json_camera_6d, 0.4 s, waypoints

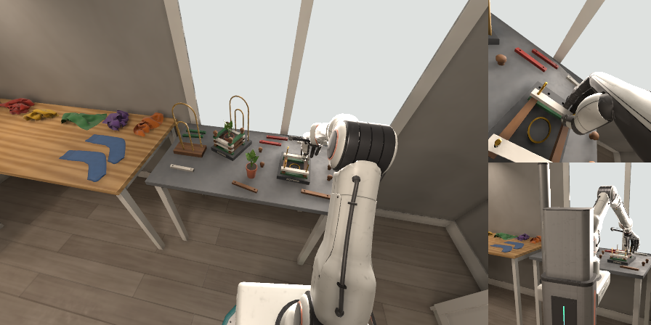R 327 -35 1052, 2 69 72, 24 -71 67, 13, tips 21 50 176, 30 84 178, 6 84 178, -18 78 172, -39 82 156. Base. Camera 792, 0 -71 -70
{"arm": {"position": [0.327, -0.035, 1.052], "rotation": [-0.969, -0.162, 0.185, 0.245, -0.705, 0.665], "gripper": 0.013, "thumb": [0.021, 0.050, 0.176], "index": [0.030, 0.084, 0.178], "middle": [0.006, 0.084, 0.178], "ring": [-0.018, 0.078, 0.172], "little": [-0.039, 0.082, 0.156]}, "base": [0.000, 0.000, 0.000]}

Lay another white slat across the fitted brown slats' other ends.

{"arm": {"position": [0.327, -0.034, 1.052], "rotation": [-0.969, -0.163, 0.185, 0.245, -0.705, 0.665], "gripper": 0.011, "thumb": [0.021, 0.049, 0.176], "index": [0.030, 0.084, 0.178], "middle": [0.006, 0.084, 0.178], "ring": [-0.018, 0.078, 0.172], "little": [-0.039, 0.082, 0.156]}, "base": [0.000, 0.000, 0.000]}
